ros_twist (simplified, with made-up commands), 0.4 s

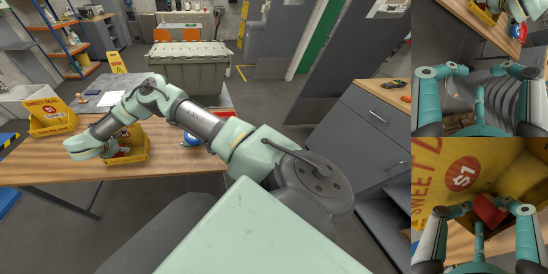R 664 -44 899, 58 -28 -77, -69 33 -64, 50, tips 0 -23 147, 33 19 147, -33 19 147. L 403 253 1077, 21 -68 -70, 20 -67 71, 43, tips 0 29 133, 25 -15 132, -26 -15 133. Base. Head -45 47. Camera 83 -53 1405, 48 -48 -73, -70 -71 0

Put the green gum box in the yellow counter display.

right_twist: {linear: {x: -0.089, y: 0.016, z: 0.162}, angular: {x: 0.01, y: 0.01, z: 0.09}}
right_gripper: {position: 0.050}
right_thumb: {thumb_x: 0.000, thumb_y: 0.000, thumb_z: 0.000}
right_index: {index_x: 0.000, index_y: 0.000, index_z: 0.000}
right_middle: {middle_x: 0.000, middle_y: 0.000, middle_z: 0.000}
left_twist: {linear: {x: 0.000, y: 0.000, z: 0.000}, angular: {x: 0.00, y: 0.00, z: 0.00}}
left_gripper: {position: 0.043}
left_thumb: {thumb_x: 0.000, thumb_y: 0.000, thumb_z: 0.000}
left_index: {index_x: 0.000, index_y: 0.000, index_z: 0.000}
left_middle: {middle_x: 0.000, middle_y: 0.000, middle_z: 0.000}
cmd_vel: {linear: {x: 0.000, y: 0.000}, angular: {z: 0.000}}
head: {pan: 0.00, tilt: 0.00}
